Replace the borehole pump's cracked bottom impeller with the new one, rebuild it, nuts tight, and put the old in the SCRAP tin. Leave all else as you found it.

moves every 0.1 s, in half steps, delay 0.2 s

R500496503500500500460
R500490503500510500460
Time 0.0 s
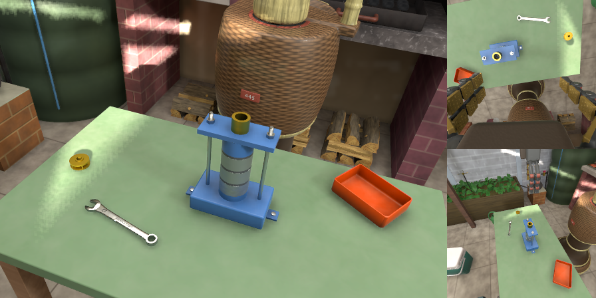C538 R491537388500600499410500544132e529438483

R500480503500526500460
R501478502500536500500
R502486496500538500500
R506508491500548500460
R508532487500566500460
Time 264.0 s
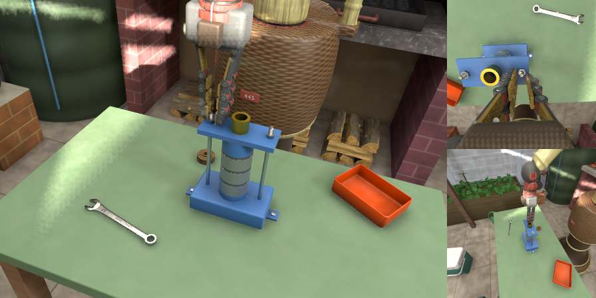C538 R499587383500600499405500532017e525453463

R496500498
R502500496
hold
hold
hold
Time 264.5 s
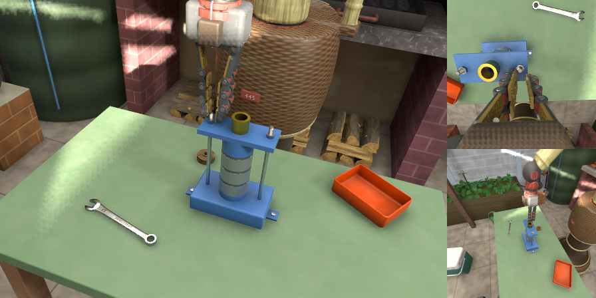C538 R499587384500600500405500532017e525453464

hold
hold
R500476503
R498456501500498500505
R492448499500492500500
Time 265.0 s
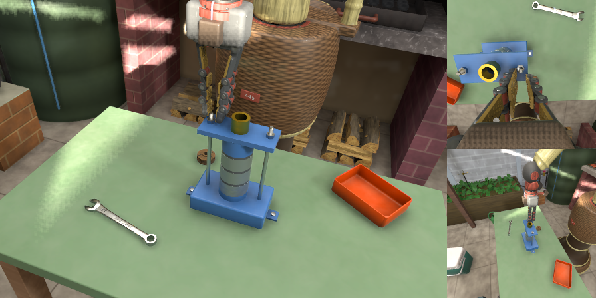C538 R499587384500600500405500532017e525453464

R479458495500484500500
R450478480500472500500
R425502466500460500500
R412526458500452500500
R411538456500448500500
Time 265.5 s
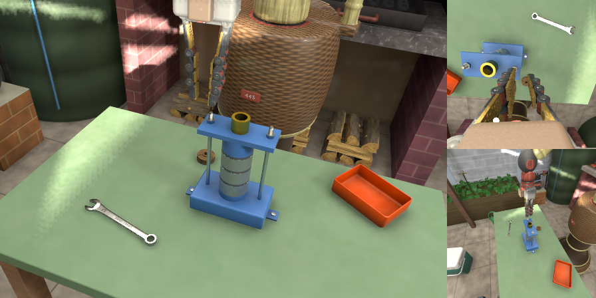C538 R492577381500600500401500517022e524451466

R414548461498446501500
R419556465497446500500
R426566467497446500500
R430574469498446501500
R440584472497446502500
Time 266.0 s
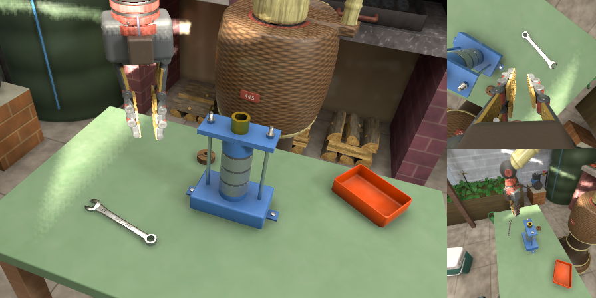C538 R469590369501600500405501469022e510465452

R451590477497446502500
R464594485497448502500
R472594489498452501500
R484580495498460501500
R493560498497468502500
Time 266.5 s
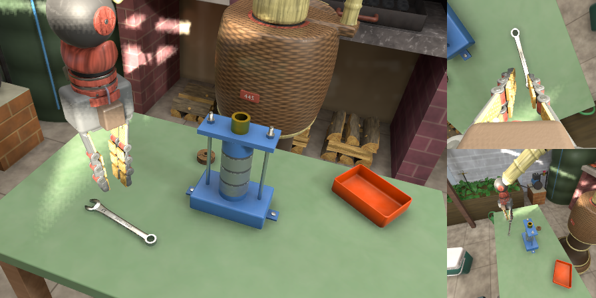C538 R456612363501600500428501431022e499484440

R501534502497480502500
R502514503498492501500
R501502502
hold
hold
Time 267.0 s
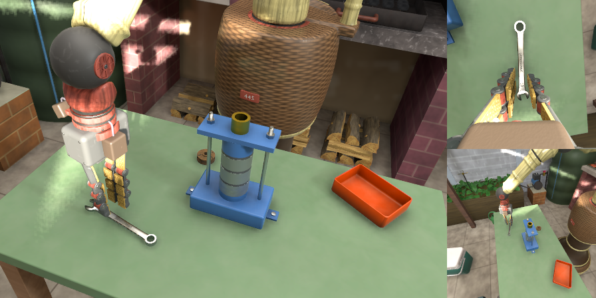C538 R453627362500600500447500415022e496493436

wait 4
R501494502
hold
hold
hold
R500510503
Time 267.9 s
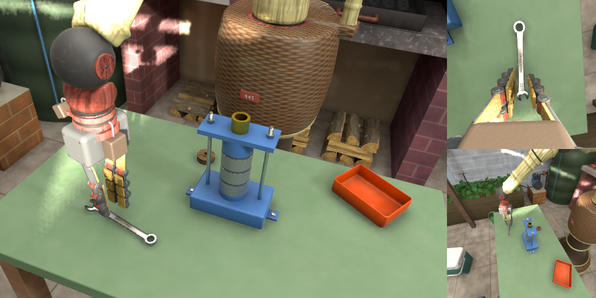C538 R453626362500600500447500415022e496493436

R500524503500502500500
R501528504
R500520503
R500514503
R500508503500500500478
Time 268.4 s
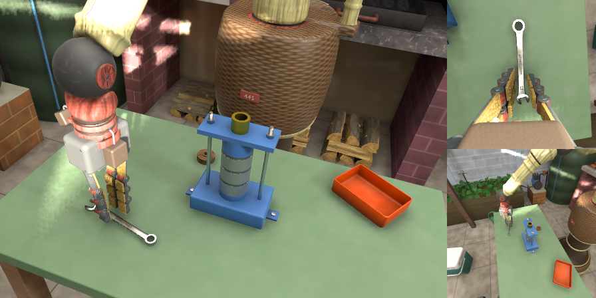C538 R453631362500600500446500416022e495496435

R501504504
hold
hold
R501496502
hold
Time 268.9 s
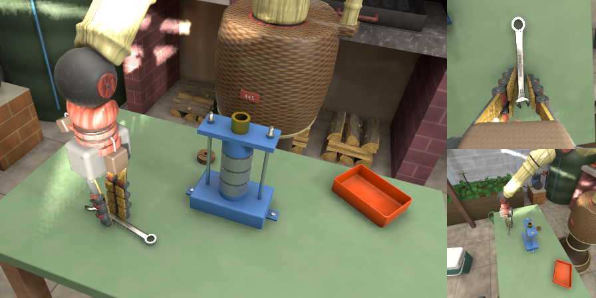C538 R453634362500600500446500416017e495498434

hold
hold
hold
hold
R501478502500502500500
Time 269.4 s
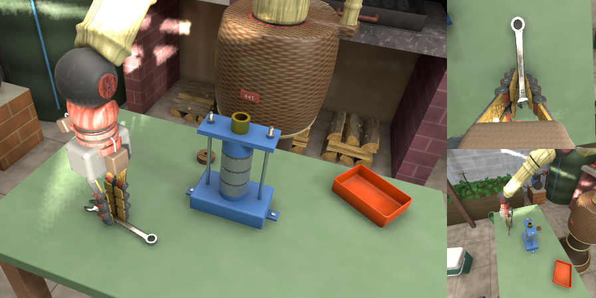C538 R453634362500600500446500416013e495498434

R504458502500508500500
R520432503498524501500
R537416503500538500500
R553404501500548500500
R560406500502552499500
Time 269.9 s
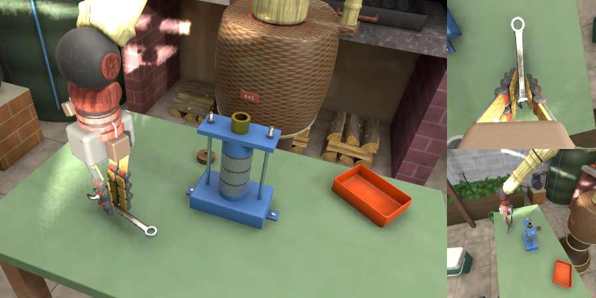C538 R456624362499600499436499423013e497492436

R566408499502554499500
R567410500502554499500
R570410501502554499500
R570410501500552497500
R572412499500552497500
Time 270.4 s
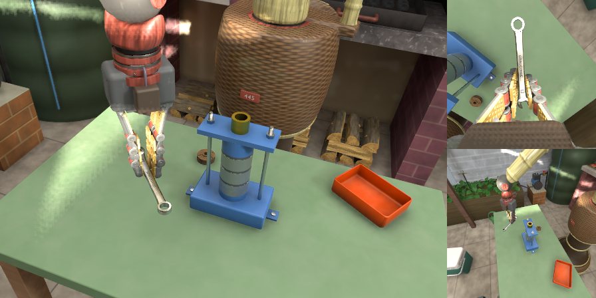C538 R473600361499600500408499462013e509475443

R574420500502552499500
R567434500502546499500
R557452500500536500500
R540480500499526498500
R524508502500516497500
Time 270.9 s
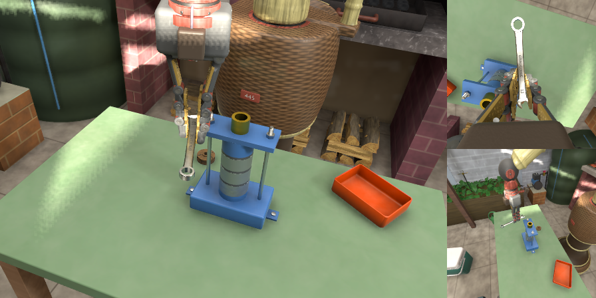C538 R492580361499600500400499506013e520462450

R510530503502508499500
R501536502
R500528503
R498512504
R498500504497500500500
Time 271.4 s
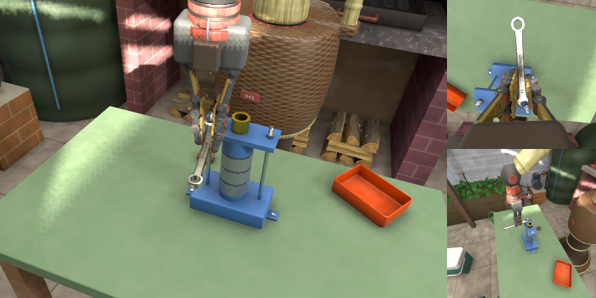C538 R496586360500600501401500516013e523463449

hold
hold
hold
hold
hold
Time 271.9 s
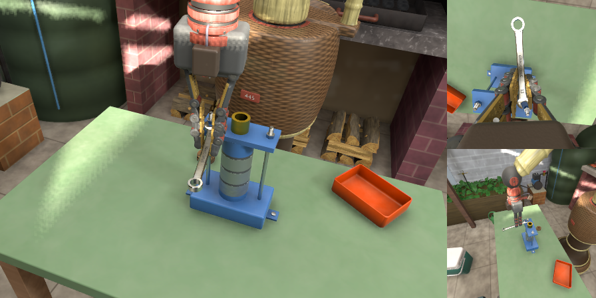C538 R496587361500600500401500516013e522463449

R499496506
R500498510
R499498513
R497496510
R496496511
R496498511
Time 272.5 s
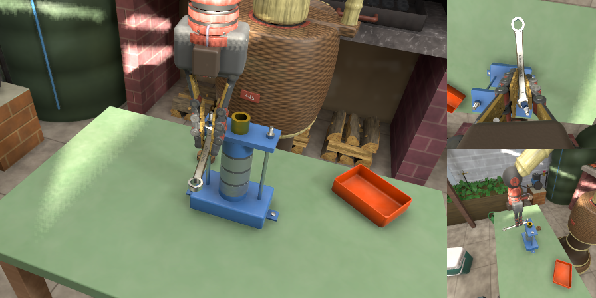C538 R496587361500600499401500516013e523463449

R497498510
R498496511
R499496513
R499496513
R500496510
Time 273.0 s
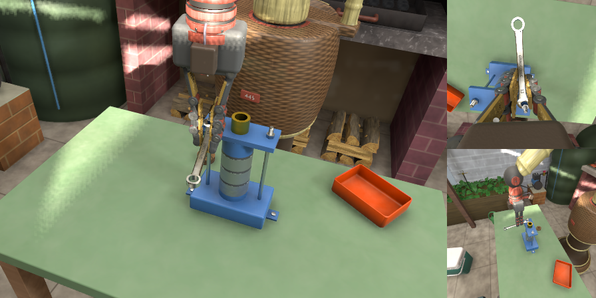C538 R496587363500600500401500516013e522462450

hold
hold
hold
R495496504500510500500
R491496504500520500500
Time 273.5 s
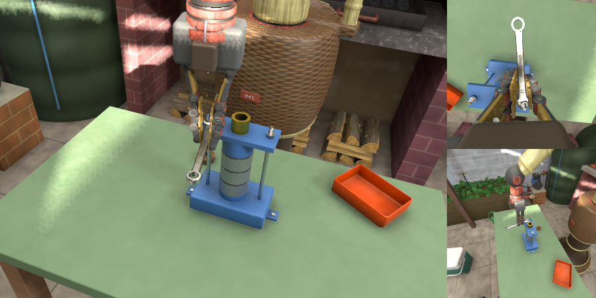C538 R496587365500600500401500516013e522461451

R486496505500528500500
R483496507500534500500
R480496510500544500500
R478496514500552503500
R476496518500560503500
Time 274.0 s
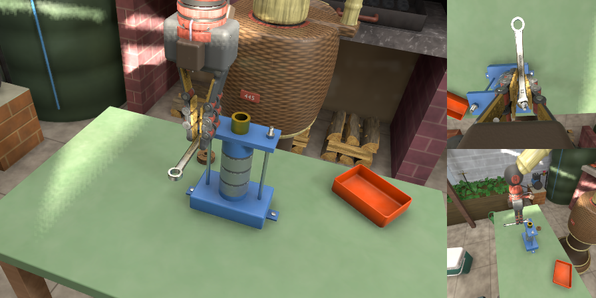C538 R492587365501600500407501538013e521462451

R475496523501566502500
R476496528501568502500
R478496531501568502500
R482496533503566500500
R486496535503564500500
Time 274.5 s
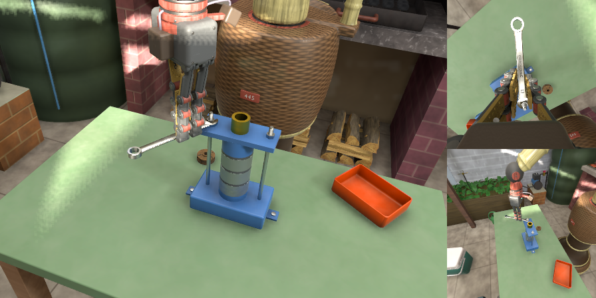C538 R486587370500600499441501581013e518461454

R490496537503562500500
R495496536503558500500
R499496528503542500500
R501496522504528499500
R503496520504522499500
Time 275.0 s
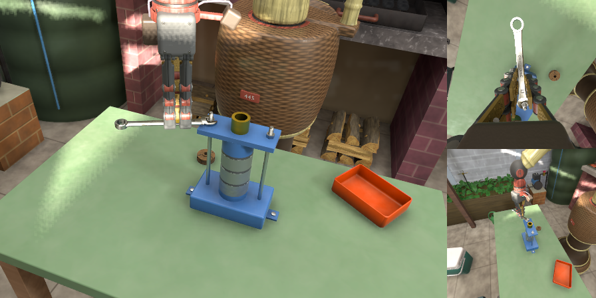C538 R483587377500600498490502599013e518458459

R503496520503520500500
R504496519502520499500
R504498519503520498500
R504498519503518498500
R504498519503518498500
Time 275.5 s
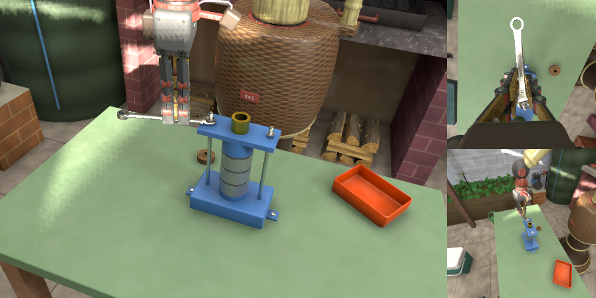C538 R482587379499600498506502600014e518456461

R506498518503518498500
R506498518503518498500
R507498520503518498500
R507498520503518498500
R507498520503516498500
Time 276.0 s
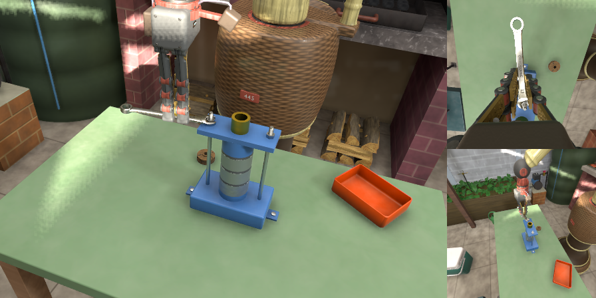C538 R483587381499600499519502598014e518456462

R507498520503516498500
R509498518503516498500
R509498518503516498500
R509498518503516498500
R510498520503518498500
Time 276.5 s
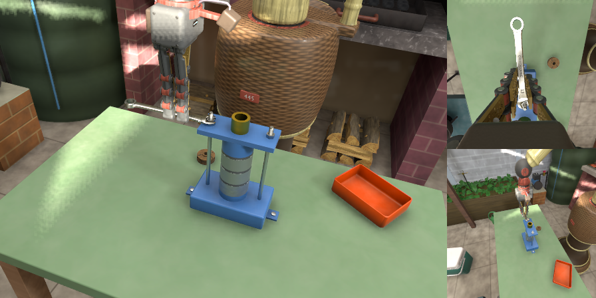C538 R483587383499600499531502595014e519455463

R512498523503524498500
R515498527503532498500
R517498527503534498500
R519498526503532498500
R517498523505524496500
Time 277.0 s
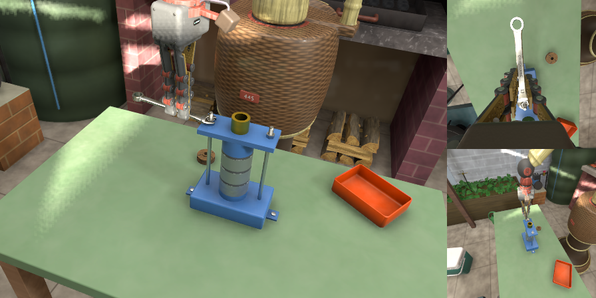C538 R484587385498600498548502588014e520454465

R516498518504516495500
R513498515504510495500
hold
R512498513
hold
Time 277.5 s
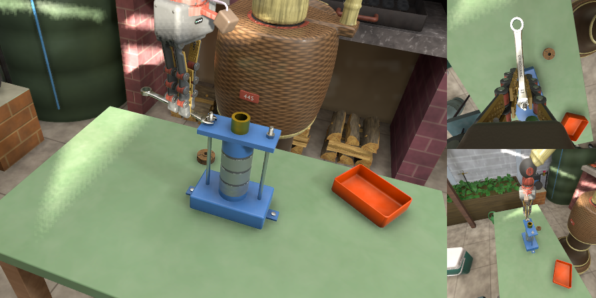C538 R485587387498600498560502580014e521453467

hold
R509498508504500495500
R506498505504496495500
R503498500502494496500
R498496497502492496500
R488488501502492499500
R478478507500494500500
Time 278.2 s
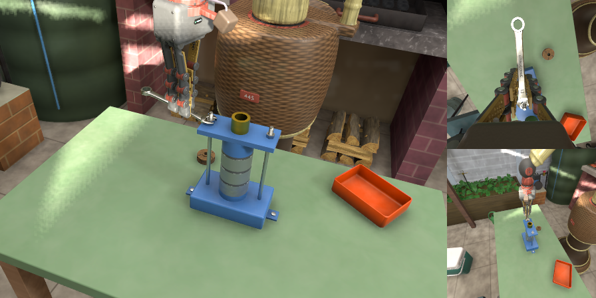C538 R485587387499600499558501581013e520453465

R477464509500494500500
R486458508500488500500
R504464505500462500500
R521474502500432500500
R533482501500412500500
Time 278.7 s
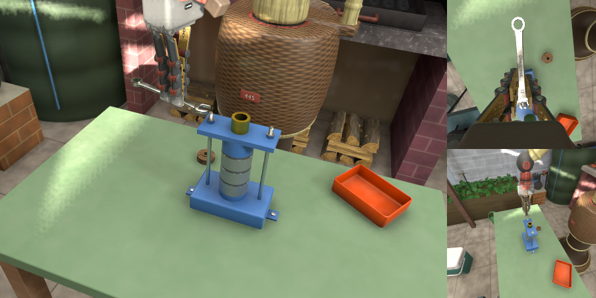C538 R481581388500600500552500585013e519452467

R538486502500406500500
R540488503499402498500
R538488502500402497500
R538488502500402497500
R538490502500402500500
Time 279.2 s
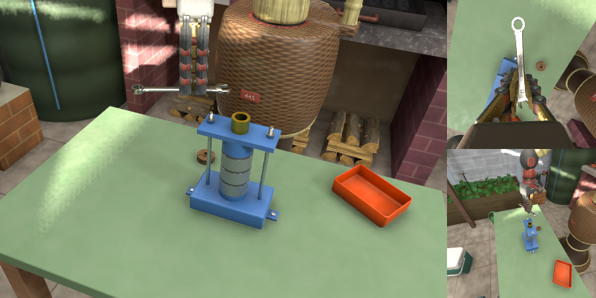C538 R489577388499600500477500597013e523449470

R541492502500402500500
R540492503499402498500
R538492502500402497500
R538492502499402498500
R540494500499402498500
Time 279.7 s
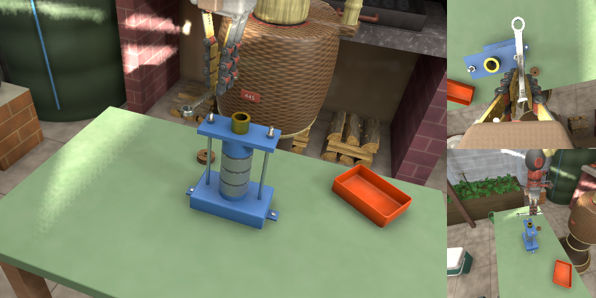C538 R500575387500600500409500542013e528447472

R540494503499402498500
R540494503500402500500
R538494502500402500500
R540496500499402498500
R538498502500402497500
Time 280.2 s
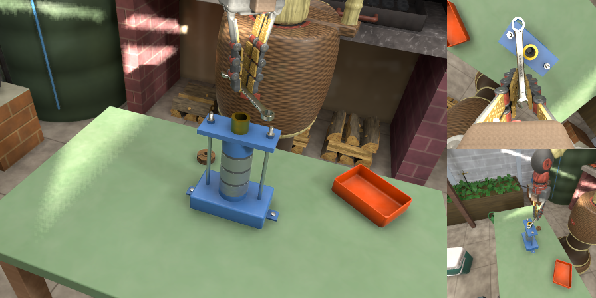C538 R510574387500600500407500462013e532446473

R538498502499402498500
R538500502499402498500
R540500503499402498500
R540502503500402500500
R538506502500402500500
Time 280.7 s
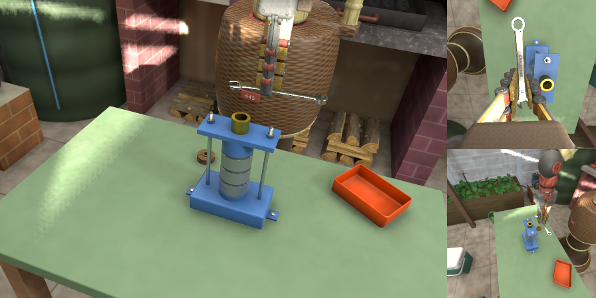C538 R522575386500600500482500402013e536446473

R536512501499402498500
R527522503500412497500
R517530503499428498500
R507536502499456498500
R502536503
